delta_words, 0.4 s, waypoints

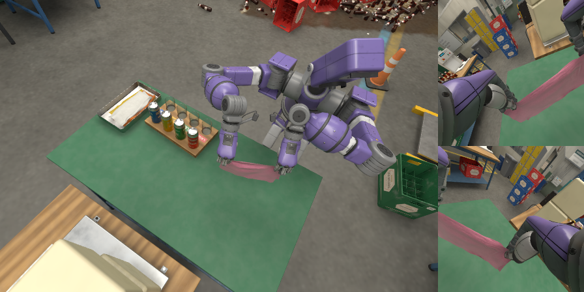R 85 782 424, 0 100 1, -17 1 -99, 0, tips 15 37 125, 17 51 126, 4 50 126, -13 47 122. L 276 783 400, 0 100 -1, 17 1 99, 0, tips 14 -43 125, 22 -55 127, 4 -54 125, -12 -47 122. Base. Camera 1035, 5 85 53, 100 -6 0

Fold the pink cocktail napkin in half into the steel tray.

R up 47 away 1 tipaway 0 open 1t502523491i502485494m500494497r500500500 L up 47 tipaway 0t503474489i498517493m501507497r500500500 B500500500
